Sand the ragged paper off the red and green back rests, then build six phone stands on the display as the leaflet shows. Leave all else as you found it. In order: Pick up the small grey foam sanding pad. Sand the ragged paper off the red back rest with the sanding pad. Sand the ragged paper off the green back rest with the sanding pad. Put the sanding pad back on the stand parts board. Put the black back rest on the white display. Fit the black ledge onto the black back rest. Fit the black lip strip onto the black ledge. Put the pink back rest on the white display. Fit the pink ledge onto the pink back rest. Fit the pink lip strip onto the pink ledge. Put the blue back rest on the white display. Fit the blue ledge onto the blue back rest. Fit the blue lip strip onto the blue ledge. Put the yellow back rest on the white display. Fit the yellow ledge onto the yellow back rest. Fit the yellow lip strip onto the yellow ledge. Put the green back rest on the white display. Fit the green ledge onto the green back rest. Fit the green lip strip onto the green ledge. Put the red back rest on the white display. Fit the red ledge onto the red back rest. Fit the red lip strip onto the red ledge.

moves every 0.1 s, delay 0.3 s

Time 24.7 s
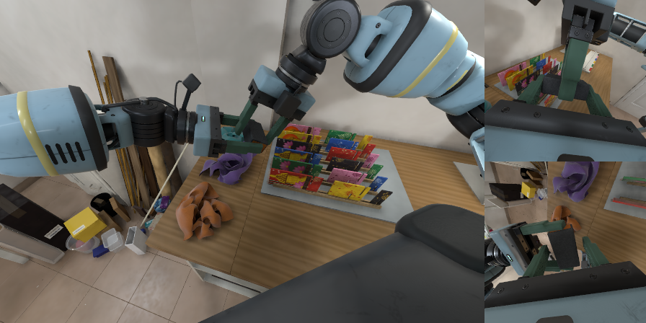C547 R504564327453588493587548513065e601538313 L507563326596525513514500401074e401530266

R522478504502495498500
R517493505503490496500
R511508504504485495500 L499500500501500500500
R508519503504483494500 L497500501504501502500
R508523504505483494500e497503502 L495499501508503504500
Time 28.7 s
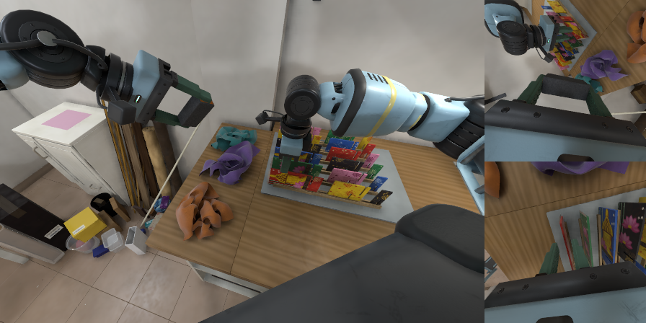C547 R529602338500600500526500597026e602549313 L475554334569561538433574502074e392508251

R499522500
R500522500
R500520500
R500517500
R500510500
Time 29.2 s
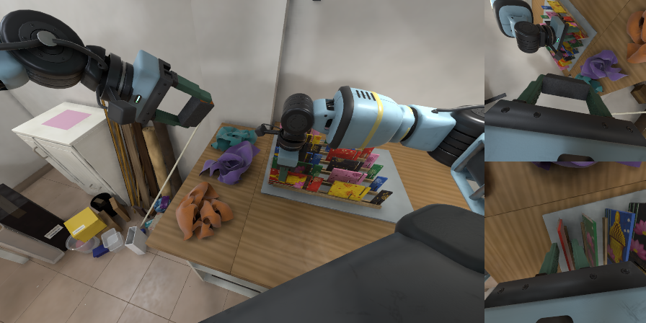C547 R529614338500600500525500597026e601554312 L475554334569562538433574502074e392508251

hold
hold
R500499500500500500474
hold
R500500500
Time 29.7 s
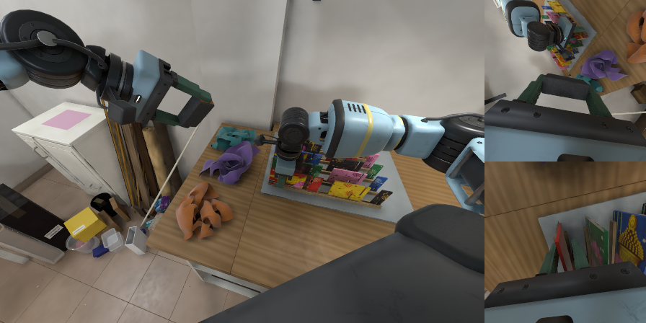C547 R529620338500600500525500597026e601556312 L475554334569562538433574502074e392508251

hold
hold
hold
R500490501
R500478501e502488501
R501466501
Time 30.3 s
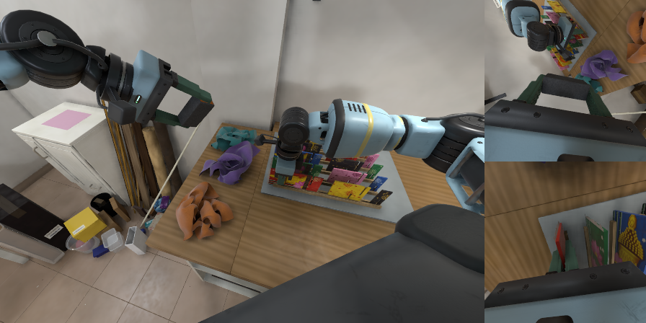C547 R529620338500600500526500597003e601556312 L475554334569562538433574502074e392508251

R500457500
R496452499
R491452499500500501500
R485461500501499506500
R481473500502497512500e502491499
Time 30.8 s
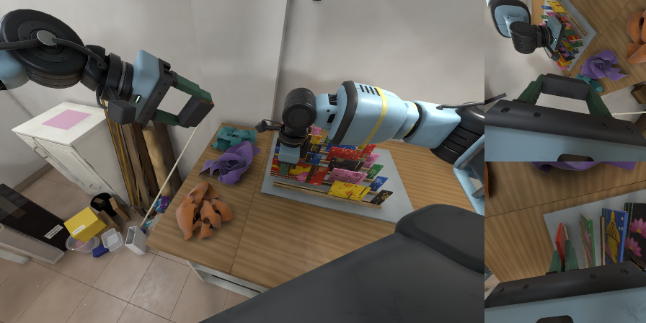C547 R529603338500600500526500597003e601548313 L475553334569562538433574502074e392508251

R478482499502496515500e506496497
R475485500503495517500e505501497
R472487499503495518500e505504497
R470487499503495519500
R469488499502495518500
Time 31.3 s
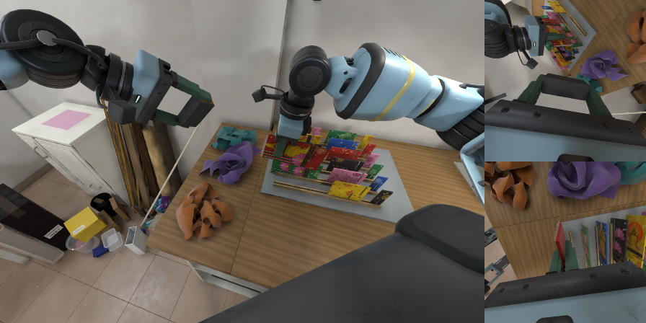C547 R519586338481598503521501598003e602545313 L475553334569562538433574502074e392508251

R469487499502496518500
R470487499503496518500
R472487498503496518500
R475487496502496515500
R478487493502497510500
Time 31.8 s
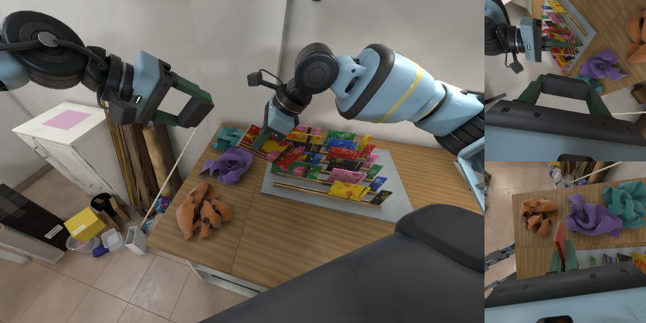C547 R503579337449586505512502599003e602549312 L475554334569562538433574502074e392508251

R481487490501499505500e492496505
R484489488
R491492492
hold
hold
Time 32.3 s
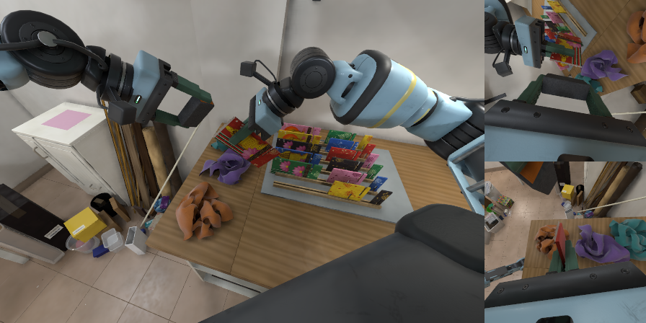C547 R490571333433574504507500600003e599549314 L475554334569562538433574502074e392508251

R500501500
L501501499
L505505495501500500500
L511509490501501500500
L513510489501501500500
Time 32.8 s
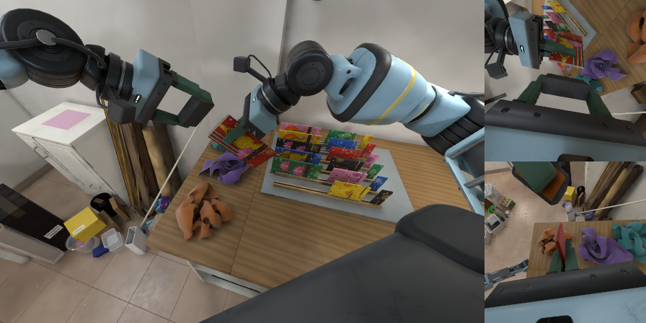C547 R489570332433574504507500600003e598549315 L475553334569561538433574502074e392508251

L513510490501501500500
L511509495501501500500
L508507500
L507506503
L507506504
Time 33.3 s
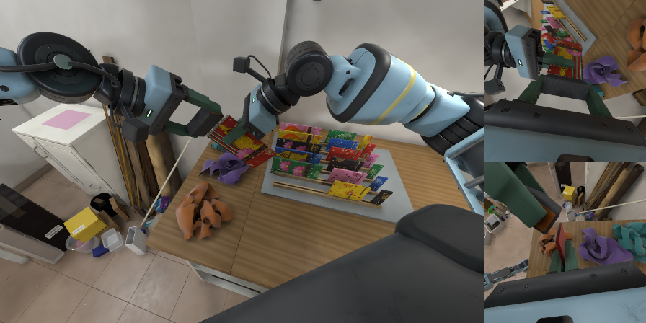C547 R489570332433574504507500600003e598549315 L481558329570561538433574505074e393507252

L505504503
hold
hold
L489516501
L479525501
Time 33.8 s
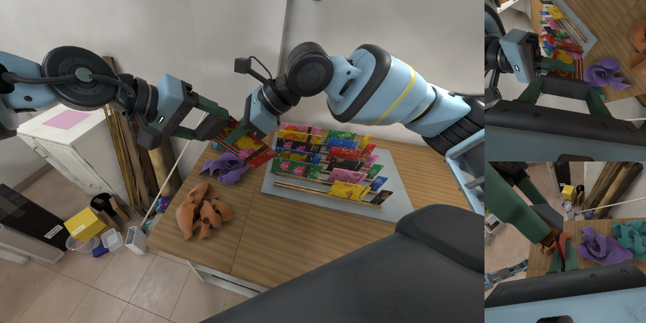C547 R489571333434575505508501600003e598549314 L484560330570561538433574505074e395508253

L493508500
L518481499e517479503
R501498498 L534467498
L531471499
L507495501
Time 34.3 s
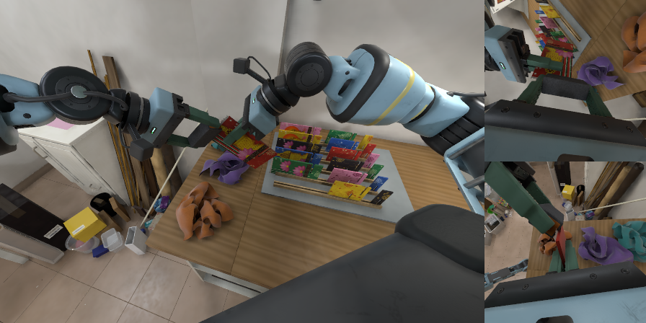C547 R489570332434575505507500600003e599549314 L480564330570560538433574505074e394509253

L483519502
L470533503
R498497499501499501500 L472532502
L496508500
L520481499e516481503
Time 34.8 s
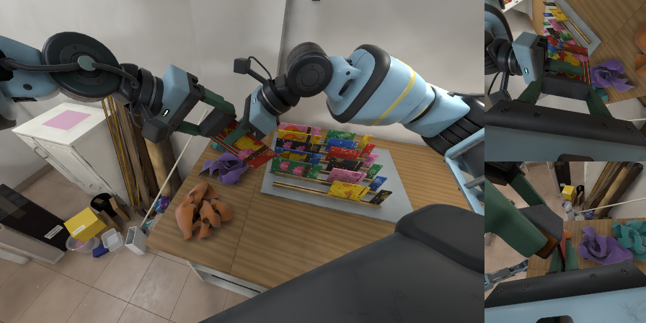C547 R489571332434575504507501600004e598549315 L483560330570561538433574505074e393510253

L533467499
L530470499
L507494500
L483520502
L471533503
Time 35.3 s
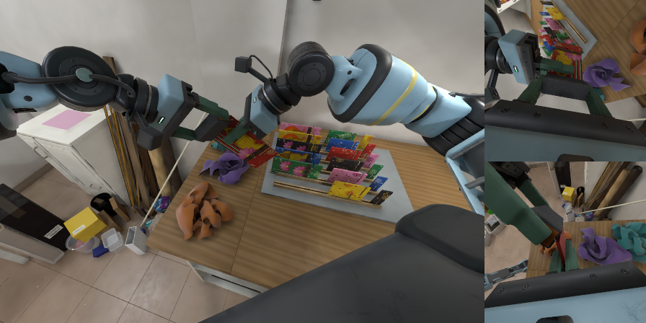C547 R489570332433574505507500600004e598549314 L487557329569562538432573504074e398503253

L473532503
L496507501
L520480500e518477503
L534466498
L530470499
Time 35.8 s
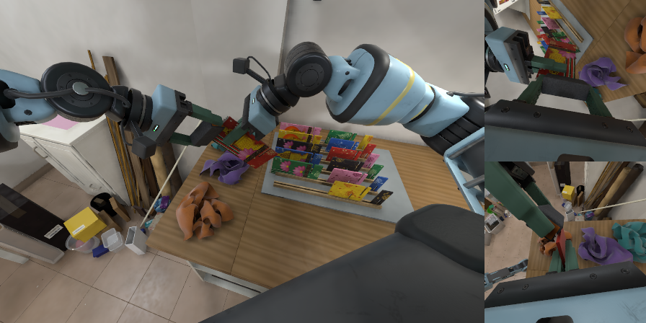C547 R489571332433574505507500600004e599549314 L479566330571560538434575505074e391513253

L507495500
L483520502
L470533503
L472532503
L496507501
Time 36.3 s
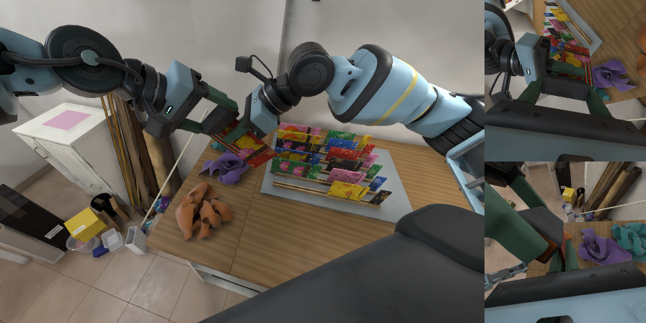C547 R489571332433574505507500600003e598549315 L487558330569561538433574505074e395507254

L520481499e518478503
L533467499
L530470499
L507495501
L483520502
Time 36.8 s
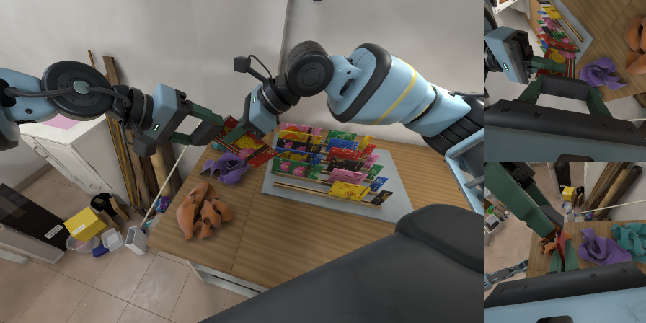C547 R489570332433574505507500600004e598549314 L484560330570561538433574505074e396506253

L470534503
L472532502
L496507501
L520481499e516481503
L532467498e525470503
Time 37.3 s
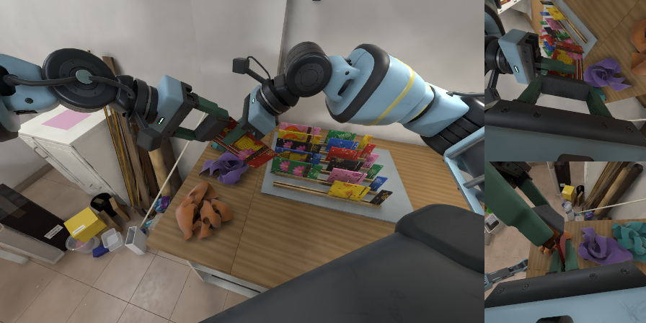C547 R489571332433575505507500600004e598549314 L480564330570560538434575505074e391513253

L529470499
L506495500
L483520502
L470534503
R499499500 L472532503
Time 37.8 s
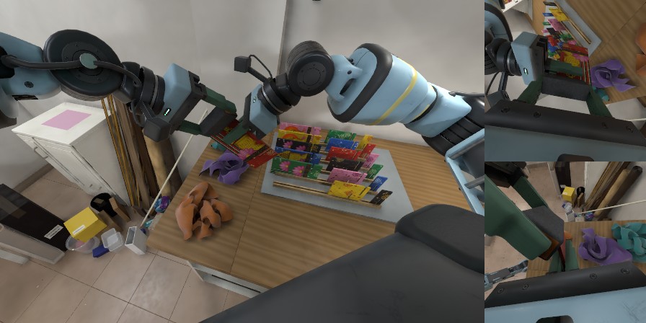C547 R489569332432573505507500600004e598549314 L488555330569562538432573504074e398504254

L496507500
L519480499
L532466498e526468503
L529470499e524474503
L506495501
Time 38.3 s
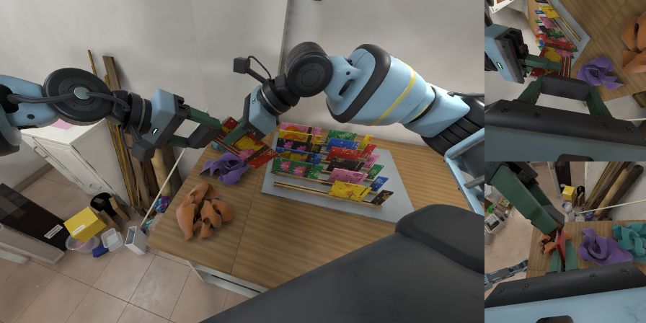C547 R489570332433574505507500600003e599549314 L481564330570560538433574505074e394510253

L483521502
L470533503
L472531502
L496506500
L520480499
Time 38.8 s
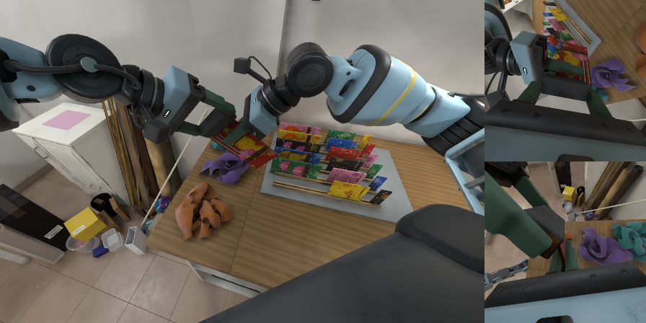C547 R489571332433574504507500600003e598549315 L484561330570560538433574505074e393510253

L532467498e524471503
L528471499
L505495501
L483520502
L470533503
